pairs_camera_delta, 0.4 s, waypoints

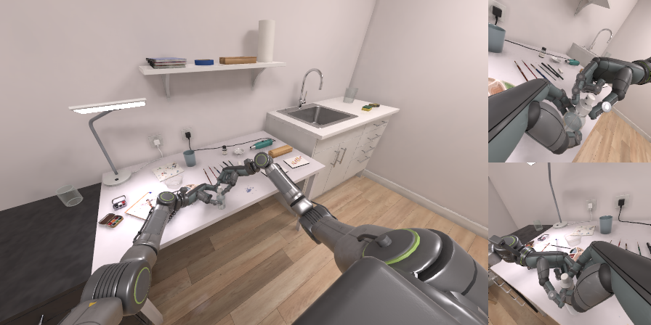R -110 131 806, -50 87 -3, -72 -40 57, 11, tips 18 37 148, 18 76 149, 8 54 75, -12 51 67, -26 49 61. L -120 175 832, 88 39 26, 0 57 -82, 37, tips 20 -27 148, 29 -82 149, 8 -82 149, -12 -51 66, -26 -50 60. Head -32 34. Camera 675, 0 -83 -56

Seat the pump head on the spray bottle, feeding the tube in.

R: position x=-1 y=+3 z=-2 rotation rx=-0.1 ry=+27.3 rz=+19.2 grip=-11 thumb thumb_x=+0 thumb_y=+20 thumb_z=-6 index index_x=+4 index_y=-21 index_z=-7 middle middle_x=+0 middle_y=+0 middle_z=+0 ring ring_x=+0 ring_y=+0 ring_z=+0 little little_x=+1 little_y=+0 little_z=+0 | L: position x=+0 y=+3 z=+1 rotation rx=-0.2 ry=+0.0 rz=+0.0 grip=-14 thumb thumb_x=+0 thumb_y=-21 thumb_z=-5 index index_x=-2 index_y=+10 index_z=-2 middle middle_x=-1 middle_y=+10 middle_z=-4 ring ring_x=+0 ring_y=+1 ring_z=+0 little little_x=+0 little_y=+0 little_z=+0
